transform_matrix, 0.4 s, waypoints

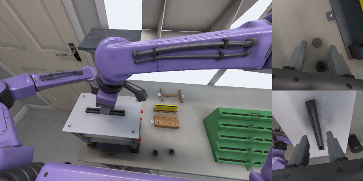R 306 130 325, 0 30 -95, -100 -1 0, 38. L 478 219 69, -21 -38 -90, -88 48 0, 47. Base. Head 6 52. Camera 125 8 654, 62 6 -78, 10 -99 0
right matrix: 0.009 -1.000 0.002 0.306 -0.954 -0.008 0.300 0.130 -0.300 -0.004 -0.954 0.325; gripper: 0.038
left matrix: -0.427 -0.879 -0.211 0.478 -0.791 0.476 -0.385 0.219 0.439 0.002 -0.899 0.069; gripper: 0.047
base: 0.000 0.000 0.000
head: 0.100 0.900

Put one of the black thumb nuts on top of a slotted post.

right matrix: 0.009 -1.000 0.001 0.306 -0.954 -0.008 0.300 0.130 -0.300 -0.004 -0.954 0.325
left matrix: -0.429 -0.880 -0.205 0.472 -0.791 0.476 -0.384 0.209 0.436 -0.002 -0.900 0.021
